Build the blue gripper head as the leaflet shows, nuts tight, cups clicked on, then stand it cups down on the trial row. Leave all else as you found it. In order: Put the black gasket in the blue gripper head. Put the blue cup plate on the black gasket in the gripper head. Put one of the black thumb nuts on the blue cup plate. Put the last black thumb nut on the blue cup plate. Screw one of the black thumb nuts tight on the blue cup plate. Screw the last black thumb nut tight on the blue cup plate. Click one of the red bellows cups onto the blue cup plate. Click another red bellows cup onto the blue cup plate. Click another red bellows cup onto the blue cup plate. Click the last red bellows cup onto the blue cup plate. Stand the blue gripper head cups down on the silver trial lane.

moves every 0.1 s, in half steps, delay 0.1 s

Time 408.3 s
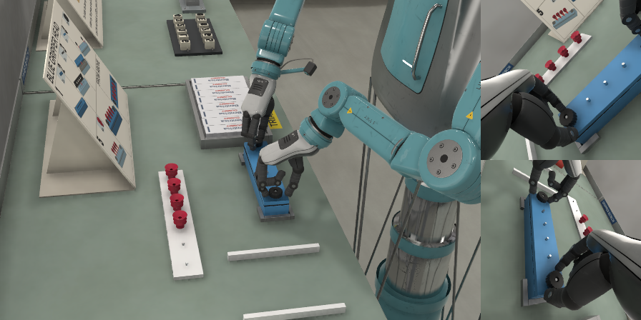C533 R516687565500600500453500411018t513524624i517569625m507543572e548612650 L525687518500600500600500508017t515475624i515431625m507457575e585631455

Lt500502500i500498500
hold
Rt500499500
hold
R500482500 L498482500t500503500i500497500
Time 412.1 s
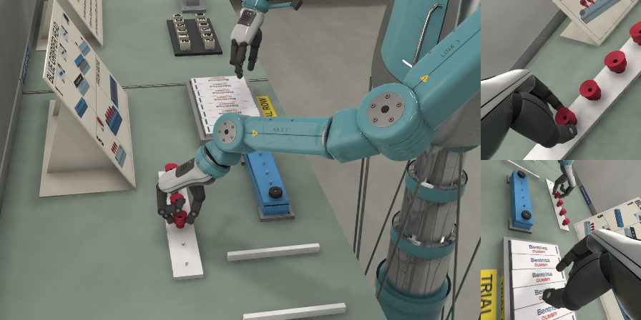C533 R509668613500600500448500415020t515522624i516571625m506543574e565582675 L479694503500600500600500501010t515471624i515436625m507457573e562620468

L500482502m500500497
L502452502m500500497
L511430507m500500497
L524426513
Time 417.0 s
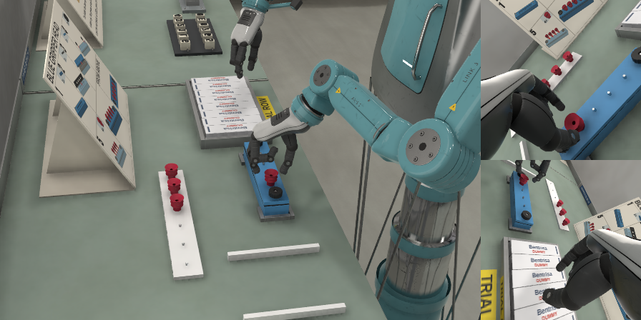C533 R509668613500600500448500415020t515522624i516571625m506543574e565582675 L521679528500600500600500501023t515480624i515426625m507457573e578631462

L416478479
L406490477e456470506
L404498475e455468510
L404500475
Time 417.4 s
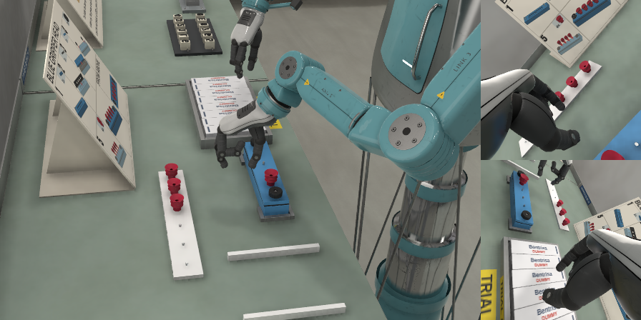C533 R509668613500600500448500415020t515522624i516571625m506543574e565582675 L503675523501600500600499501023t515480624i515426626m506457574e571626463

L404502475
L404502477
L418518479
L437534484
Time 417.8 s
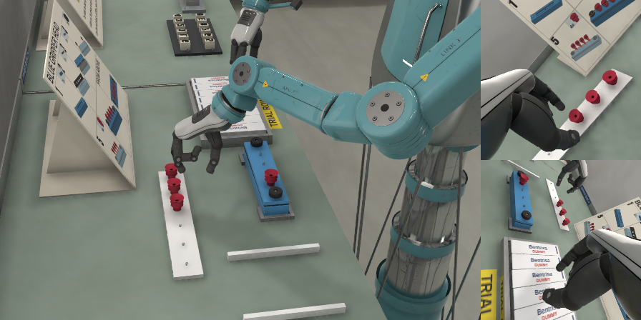C533 R509668613500600500448500415020t515522624i516571625m506543574e565582675 L483676519501600500600499501023t515480624i515426626m506457574e562620468

L464548489
L483550494
L496536499
hold
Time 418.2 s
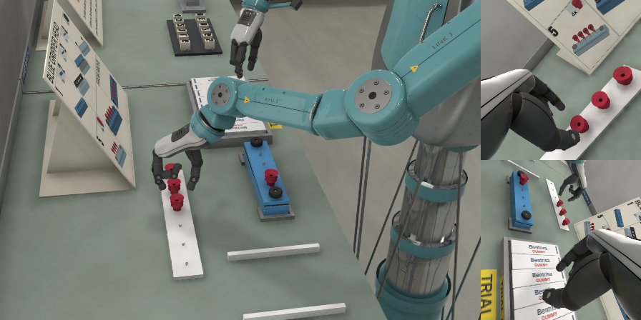C533 R509668613500600500448500415020t515522624i516571625m506543574e565582675 L476685517501600500600499501023t515480624i515426626m506457574e558618475

hold
hold
L502514500
L502528500
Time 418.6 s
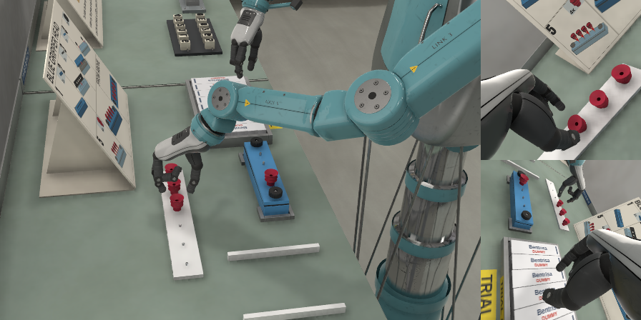C533 R509668613500600500448500415020t515522624i516571625m506543574e565582675 L476686517500600500600500501023t515480624i515426626m506457574e559619476

L502530500
L500524500t500497500i500503500
L500522498t500495500i500505500
L500522500t500495500i500505500
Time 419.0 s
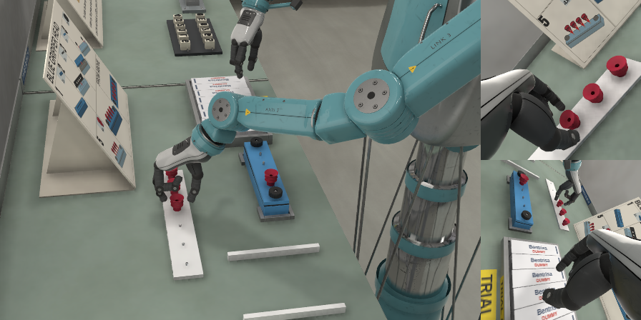C533 R509668613500600500448500415020t515522624i516571625m506543574e565582675 L476692517500600500600500501022t515479624i515427626m506457574e559620479

L500514500t500495500i500506500
L500506500t500496500i500506500
Lt500496500i500506500
Lt500496500i500506500
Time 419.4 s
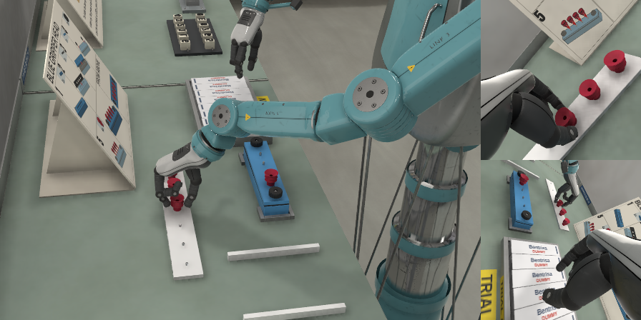C533 R509668613500600500448500415020t515522624i516571625m506543574e565582675 L476694517500600500600500501013t515473624i515434626m506457574e559620481

Lt500499500i500502500
Lt501493498i501508497m500500499
L500500500t501486496i502515495m500500497
Lt502482494i503519493
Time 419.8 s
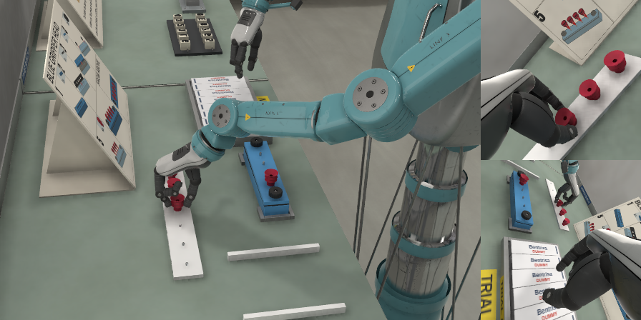C533 R509668613500600500448500415020t515522624i516571625m506543574e565582675 L476694517500600500600500501011t515472624i515436625m506457574e559620481

Li503517494m500500497
L502482500t501482495i503518494m500500497
L502452502m500500497e499492466
L511432505m500500497e499488452
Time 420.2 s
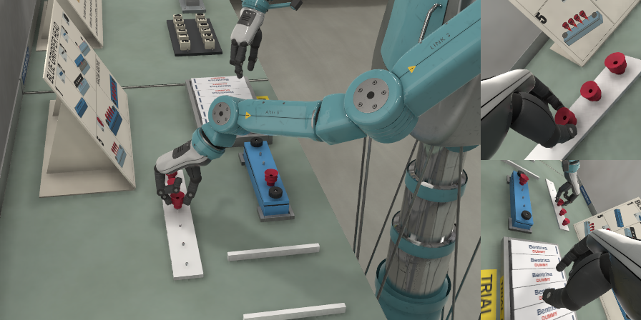C533 R509668613500600500448500415020t515522624i516571625m506543574e565582675 L477692517500600500600500501009t515471624i515437625m506456570e559620480

L522428511
L545438520m500500497
L571454533
L591472542
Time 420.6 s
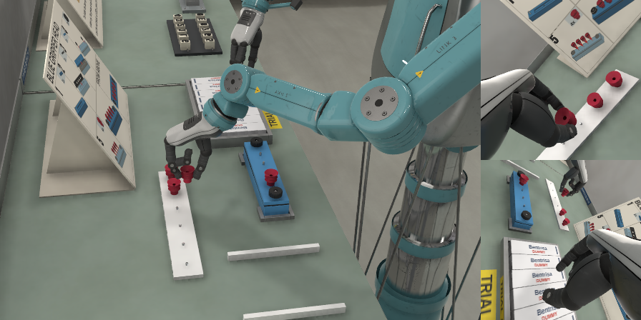C533 R509668613500600500448500415020t515522624i516571625m506543574e565582675 L483678520500600500600500501009t515471624i515437625m506456566e560619471

L599488547m500500497
L601498546e535528493
L601502546e532526500
L595506545m500499499e533528505
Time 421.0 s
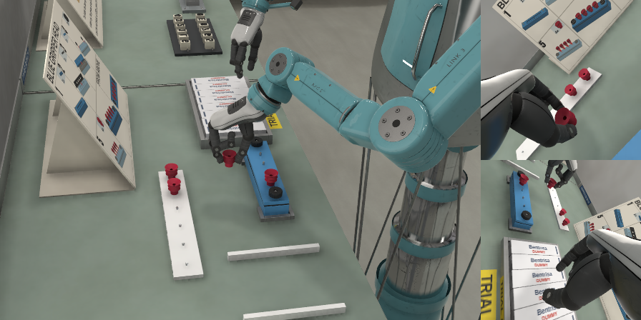C533 R509668613500600500448500415020t515522624i516571625m506543574e565582675 L504675529500600500600500501009t515471624i515437625m506456563e568625467

L589516544e534530513
L567526533e528524514
L539536519
L515534506
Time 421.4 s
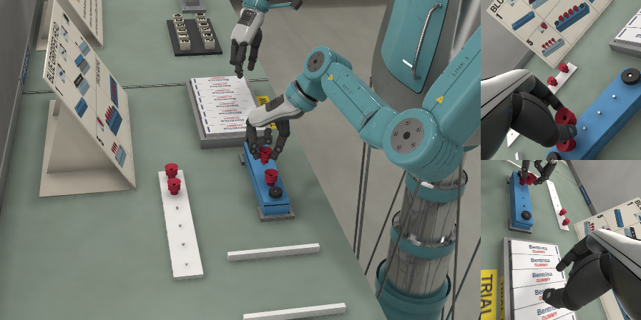C533 R509668613500600500448500415020t515522624i516571625m506543574e565582675 L520679537500600500600500501010t515471624i515437625m506455563e574630469

L502520502
hold
hold
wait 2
L500504500
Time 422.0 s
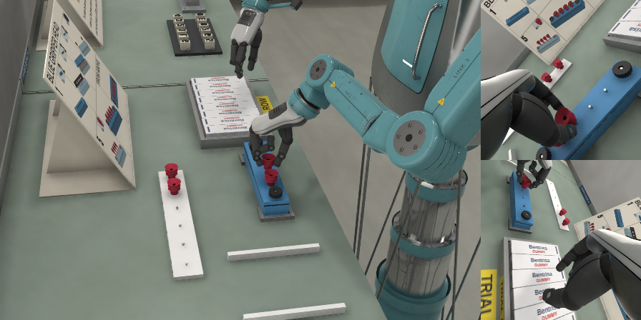C533 R509668613500600500448500415020t515522624i516571625m506543574e565582675 L521682537500600500600500501010t515471624i515437625m506455563e576632470

L500508500
L500512500
L500510500
L500510500
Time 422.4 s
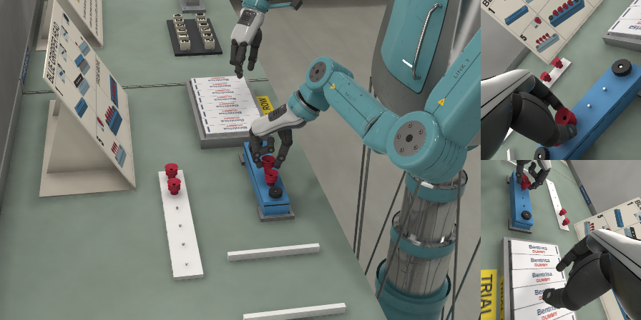C533 R509668613500600500448500415020t515522624i516571625m506543574e565582675 L521684537500600500600500501010t515471624i515437625m506455563e576632470

L500512500
L500512500
L500508500
hold
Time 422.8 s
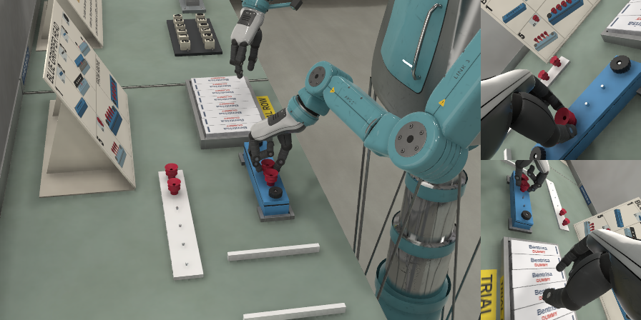C533 R509668613500600500448500415020t515522624i516571625m506543574e565582675 L521686537500600500600500501010t515471624i515437625m506455563e577633471

hold
L500500500
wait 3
Lt502485495i503515495
Lt501494498i501507498
Lt500501500i500499500
hold
Lt500501500i500498500
Lt500502500i500498500
Lt500504500i500495500
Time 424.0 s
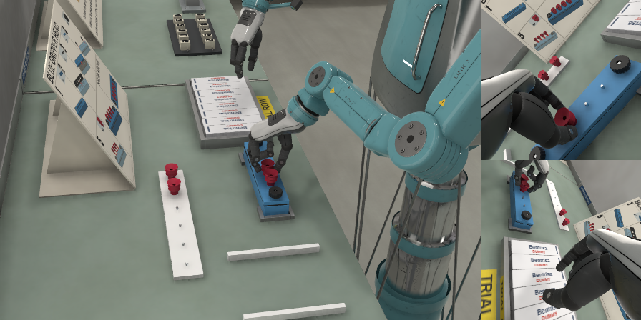C533 R509668613500600500448500415020t515522624i516571625m506543574e565582675 L521686537500600500600500501013t515473624i515434625m506455563e577633471

Lt500505500i500495500m500501505
Lt500503500m500501506
Lm500499507
L500498500t500501500i500499500m500500506
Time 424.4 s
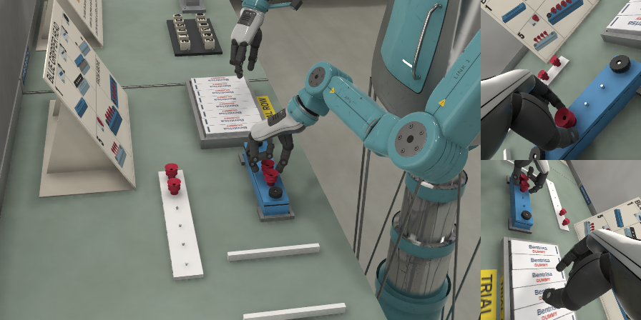C533 R509668613500600500448500415020t515522624i516571625m506543574e565582675 L521686537500600500600500501019t515477624i515429625m506456567e577633471

L498478500t501503500i500497500m500500505
L494454499m500500502
L469446494500506500500t500502500m500500502
L442454490500514500500
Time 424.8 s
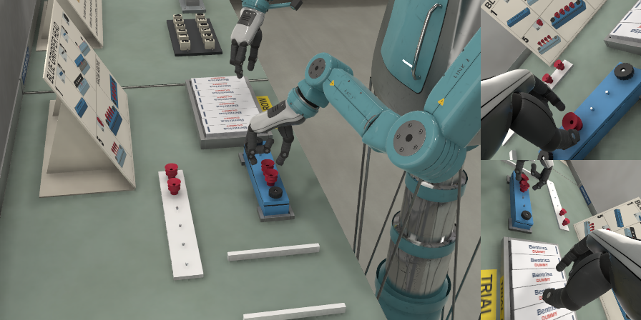C533 R509668613500600500448500415020t515522624i516571625m506543574e565582675 L520680537500600500600500501023t515480624i515427625m507456573e576632470

L417472487500520500500
L405490485500520500500e451460497
L401498485500520500500e450458503
L399498486500522500500
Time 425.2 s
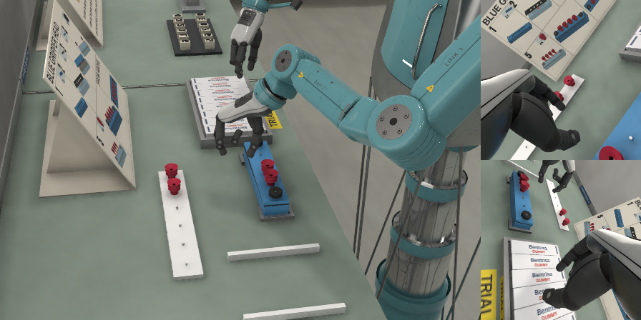C533 R509668613500600500448500415020t515522624i516571625m506543574e565582675 L502675534500600500599500487024t515480624i515426625m507456574e567625469

L399500486502522502500
L401502485502522502500
L413516488500520502500
L430532490500516502500
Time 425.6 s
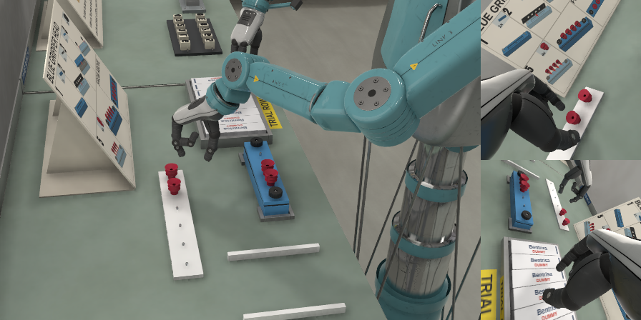C533 R509668613500600500448500415020t515522624i516571625m506543574e565582675 L482676531501600500596500472024t515480624i515426625m507456574e558617473

L459546494
L479550497500504502500
L496538499
L500518498
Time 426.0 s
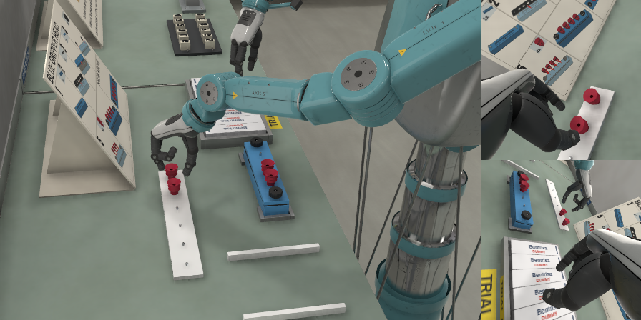C533 R509668613500600500448500415020t515522624i516571625m506543574e565582675 L474685530500600500594500466024t515480624i515426625m507456574e554614483

hold
hold
hold
L500514502
L500528502e495496519
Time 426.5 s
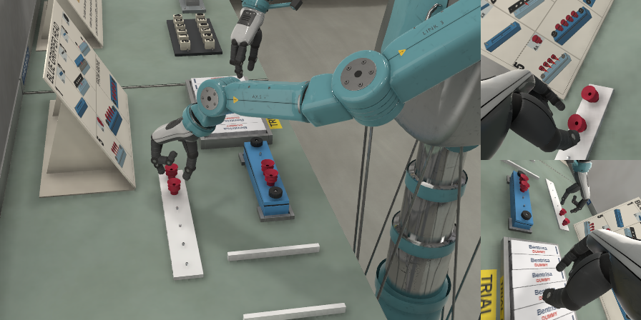C533 R509668613500600500448500415020t515522624i516571625m506543574e565582675 L474686530500600500594500466024t515480624i515426625m507456574e554615484

L500530502e495492521
L498524498500500500500t500497500i500503500e495494519
L500522500t500495500i500505500e497498523
L500520500i500505500e499498522
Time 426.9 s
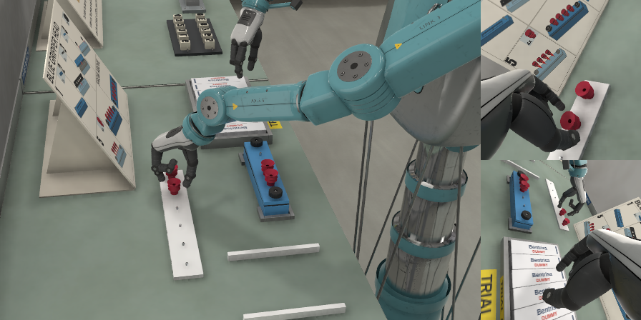C533 R509668613500600500448500415020t515522624i516571625m506543574e565582675 L474691530500600500594500466023t515480624i515427625m507456574e553614488

L500512502t500496500i500505500e498496514
Lt500496500i500505500e497496505
Li500505500
Lt500497500i500505500
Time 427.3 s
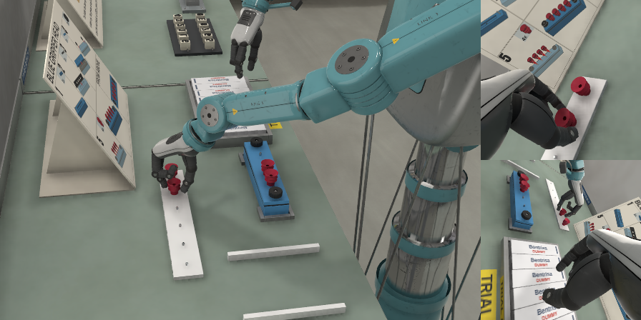C533 R509668613500600500448500415020t515522624i516571625m506543574e565582675 L474694530500600500594500466015t515474624i515433626m507456574e553613491

Lt500496500i500506500
Lt500497499i500505498
Lt501490497i502511496m500500498
Lt502483495i503516494m500500497
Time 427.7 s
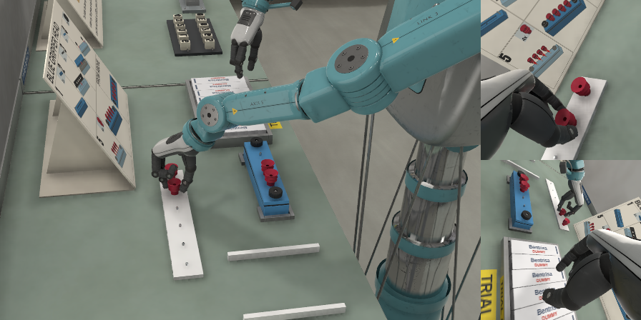C533 R509668613500600500448500415020t515522624i516571625m506543574e565582675 L474694530500600500594500466012t515473625i515436626m507456574e553613491

Lt502482495i503516495
L502484500t501482495i502516495m500500497
L502454502m500500497
L508432503i502517494m500500497
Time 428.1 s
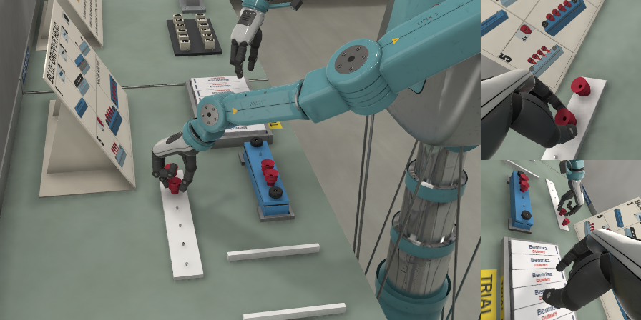C533 R509668613500600500448500415020t515522624i516571625m506543574e565582675 L474693531500600500594500466010t515471624i516437625m507456571e553613489

L523428507m500500497
L547440516500496498500
L570452525500490498500m500500497
L591470532500488500500e522518459
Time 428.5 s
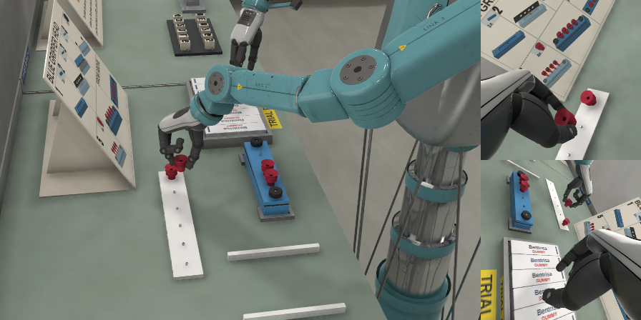C533 R509668613500600500448500415020t515522624i516571625m506543574e565582675 L479679532500600500594500467010t515471624i515437625m507456567e553611476

L600486537502488500500m500500497e526526472
L604498538502488498500e529532488
L605502540500488498500e530534500
L600506537500490498500m500499499
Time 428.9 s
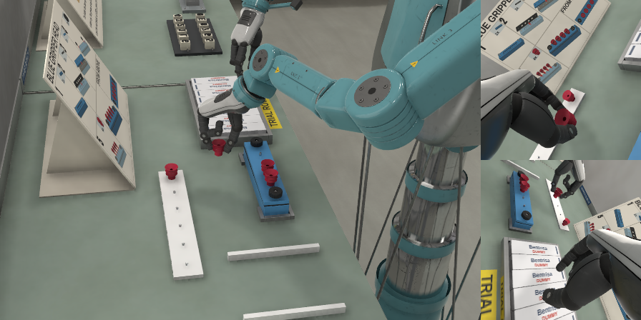C533 R509668613500600500448500415020t515522624i516571625m506543574e565582675 L498675539500600501597501476010t515471624i515437625m507456564e558617469

L593514533500490498500
L572526526500492498500
L541536517
L515534506
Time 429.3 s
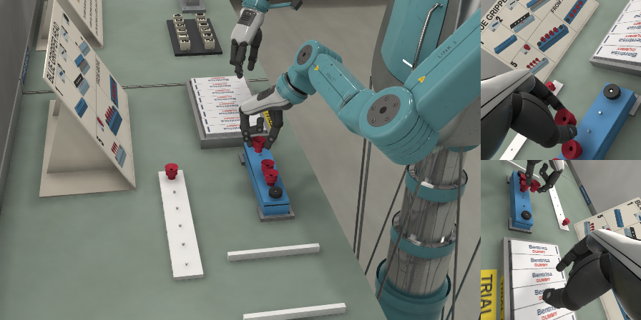C533 R509668613500600500448500415020t515522624i516571625m506543574e565582675 L517678546500600501599500483010t515471624i515437625m507455563e565624471

hold
hold
L500500500
hold
hold
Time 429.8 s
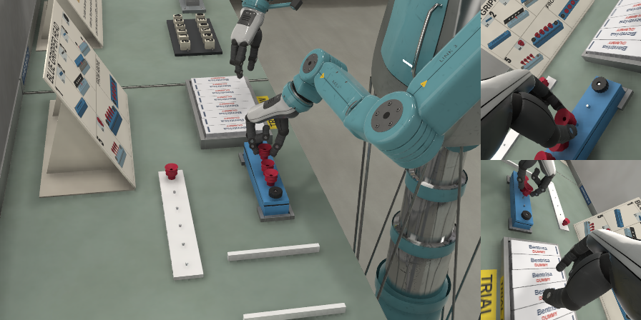C533 R509668613500600500448500415020t515522624i516571625m506543574e565582675 L519682546500600501599500483010t515471624i515437625m507455563e567626472

L500504500
L500506500
L500508502
L498508502
L500508500
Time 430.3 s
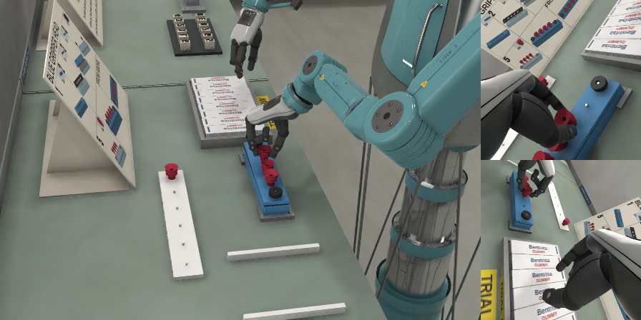C533 R509668613500600500448500415020t515522624i516571625m506543574e565582675 L519683546500600501599500483010t515471624i515437625m507455563e567626473

L500510498
L500510498e498498500
L500510500e496498503
L500508502
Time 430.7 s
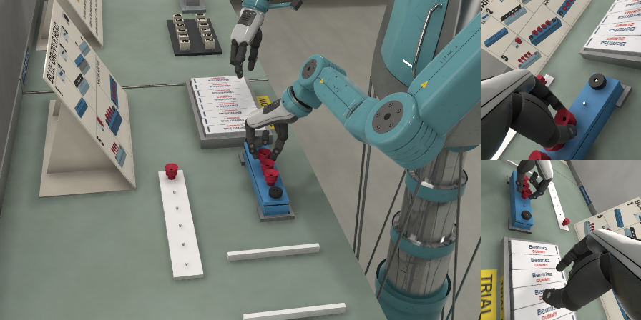C533 R509668613500600500448500415020t515522624i516571625m506543574e565582675 L519685546501600500599500483010t515471624i515437625m507455563e567626473

L500508500
L500506500
hold
hold
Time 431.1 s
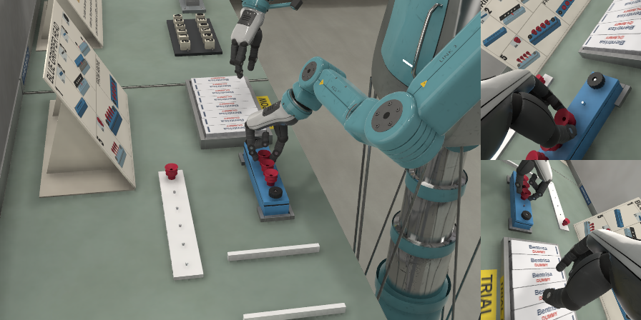C533 R509668613500600500448500415020t515522624i516571625m506543574e565582675 L519686546500600501599500483010t515471624i515437625m507455563e567626473

L500500500
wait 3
Lt502485496i502514496
Lt501494499i501506499
Lt500501500i500499500
hold
Lt500502500i500499500
Lt500502500i500498500
Lt500504500i500496500
hold
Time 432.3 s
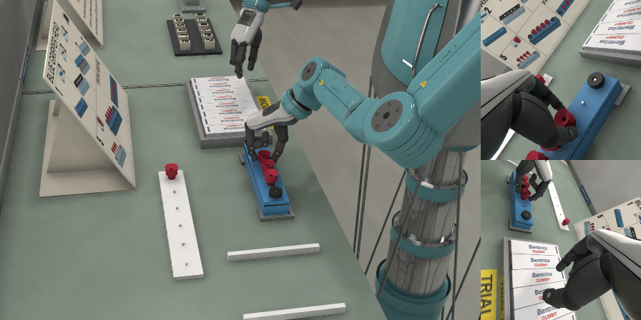C533 R509668613500600500448500415020t515522624i516571625m506543574e565582675 L519686546500600501599500483014t514474624i515435625m507455563e567626473

Li500496500m500501504
Lm500500506
L500498500t501500500
L500476498m499500506
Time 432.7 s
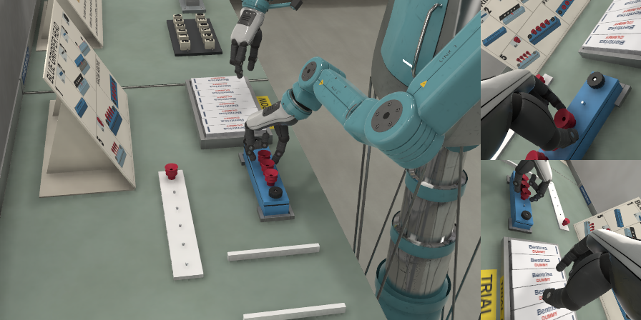C533 R509668613500600500448500415020t515522624i516571625m506543574e565582675 L519686546500600501599500483019t514477624i515430625m507456566e567626473

R500500498t500498500i499502500 L499448496m499501505
R483504468500508500500 L503432490
R462508429500520500500t500498500 L507430477m500500502
R446508404500526500500i500501500 L510436452498506500500m500500502e494472444
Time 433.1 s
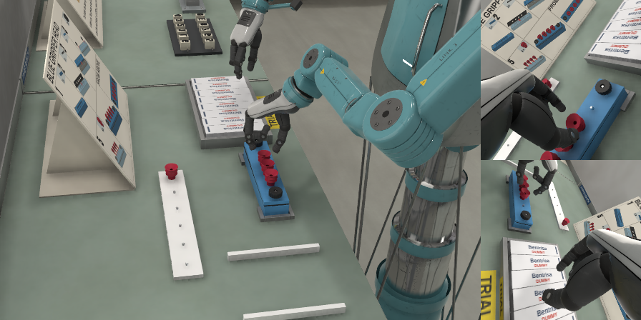C533 R508669611500600500446500416022t515521624i515572625m506543574e563583675 L519677545500600501599500483019t515477624i515429625m506456572e566624471

R444508399500528500500i500501500 L512444430498514500500e503462417
R446510399500528500500 L520464410500520500500e520460398
R447510398500528502500 L524484400500522498500
R447508398500528502500 L524496394500522498500
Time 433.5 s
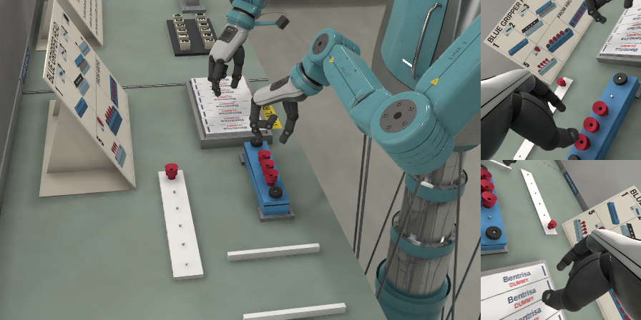C533 R497671591501600500431501427023t515520624i515574625m506543574e551595664 L522666532499600500597501475019t515477624i515429625m506457574e567618455

R446508401500528502500 L523500392500520500500
R446510401500528500500 L523500392500520500500
R448512400500528500500 L523500392500520498500e567436414
R448510400500528502500 L523500392500520498500e566430424
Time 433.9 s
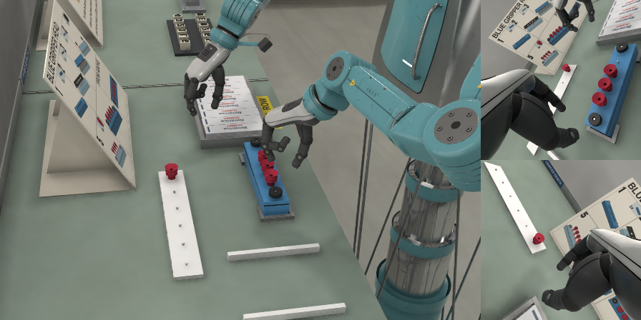C533 R485673570501600500418500442023t515520624i515574625m506543574e541607646 L527665510499600500592500460019t515477624i515429625m506457574e580608433

R448512400500528502500 L523502392500520500500e570430436
R453522412500526502500 L523500392500520500500
R462538427500522502500 L524502394500518498500
R475552453500514500500 L521510406500516498500
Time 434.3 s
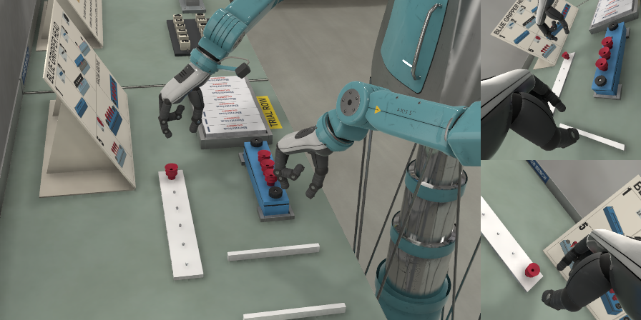C533 R475675550500600500409500460023t515520624i515574625m506543574e534614623 L532665487500600500585500447019t515477624i515429625m506457574e594594419

R489558477 L516520423500514500500
R497544494 L510518452500510500500
L503508479
hold
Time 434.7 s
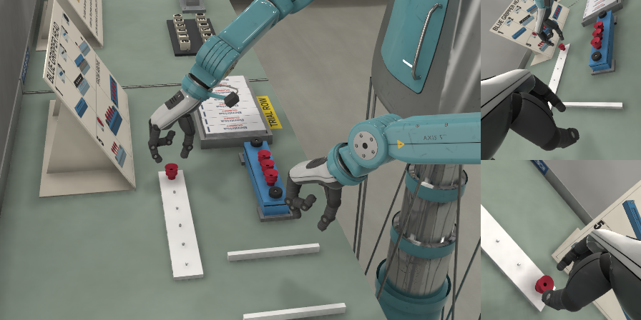C533 R471686544501600500406501465023t515520624i515574625m506543574e535617610 L535668471500600500579500439019t515477624i515429625m506457574e603586415

R500500500
hold
R500506500
R500518500
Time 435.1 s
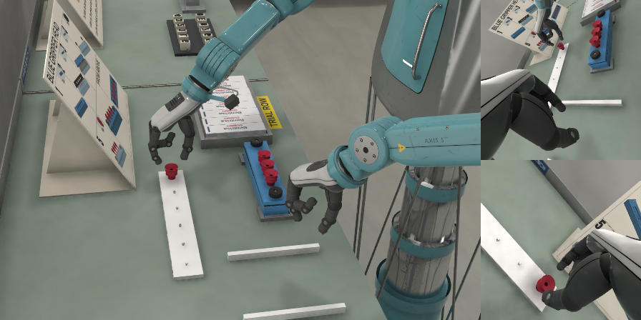C533 R471686544500600500406500465023t515520624i515574625m506543574e535618610 L535668471500600500579500439019t515477624i515429625m506457574e603586415

R500526500
R500528502
R500524502502500502500t500505500i500496500
R502522500
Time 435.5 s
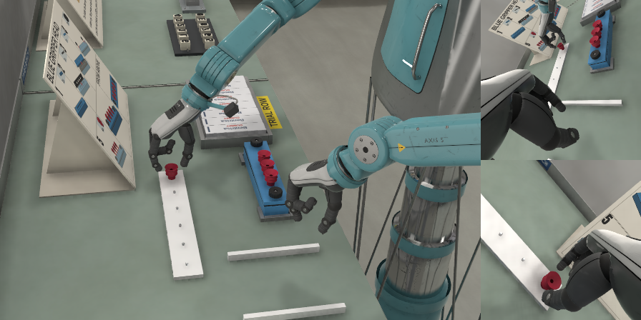C533 R471691544500600500406500465023t515520624i515574625m506543574e536619608 L535668471500600500579500439019t515477624i515429625m506457574e603586415

R500518500500500500500t500505500i500496500
R500512500t500504500i500496500
Rt500504500i500496500
Rt500504500i500496500
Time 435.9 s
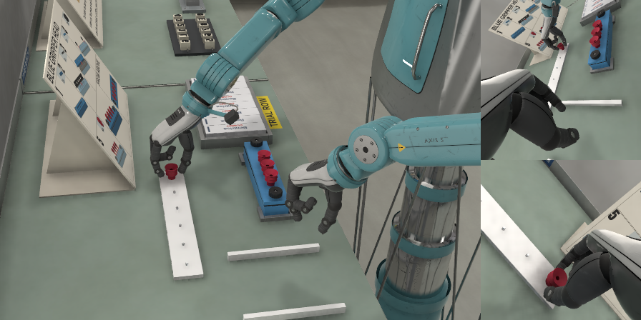C533 R471694544500600500406500465015t515526624i515569625m506543574e537620606 L535668471500600500579500439019t515477624i515429625m506457574e603586415

Rt500504500i500496500
Rt500504500i500495500
Rt500501500i500498500
Rt501508498i501492498m500500498
